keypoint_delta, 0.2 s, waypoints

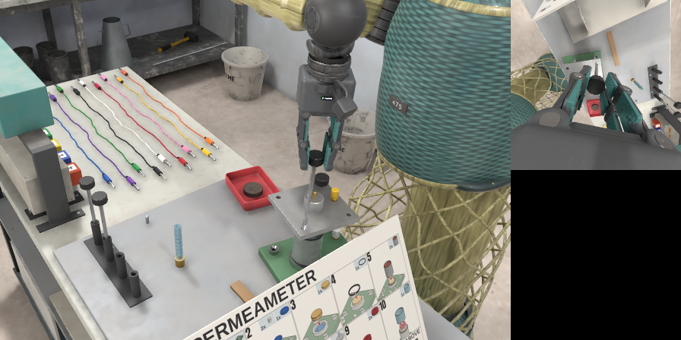R 119 482 712, -1 100 0, -100 -1 0, 27. Base. Camera 840, 2 59 81, 100 -4 0

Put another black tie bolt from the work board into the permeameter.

R500511500494500500505500500 B500500500
